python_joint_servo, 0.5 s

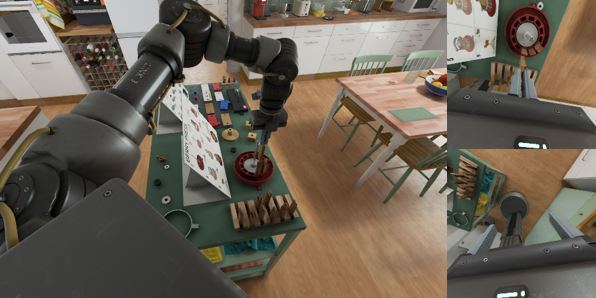R joints 136 38 -84 139 -81 49 -162, 321 -216 494, 0 0 -100, 0 -100 0, 110. L joints 106 25 -118 85 -71 17 18, 588 244 260, -1 0 -100, 75 -66 0, 5. Torso joints 919. Base. Head 38 46. Camera 113 50 735, 54 43 -72, 62 -78 0
right.servo_j([2.368, 0.657, -1.470, 2.434, -1.414, 0.850, -2.828])
right.gripper.move(0.110)
left.servo_j([1.853, 0.435, -2.057, 1.482, -1.231, 0.293, 0.313])
left.gripper.move(0.005)
torso.move(0.919)
base.move(0.000, 0.000, 0.000)
head.move(0.670, 0.811)

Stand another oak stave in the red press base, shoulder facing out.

right.servo_j([2.370, 0.655, -1.468, 2.435, -1.412, 0.853, -2.823])
left.servo_j([1.731, 0.216, -2.200, 0.897, -1.181, 0.483, 0.006])
left.gripper.move(0.000)
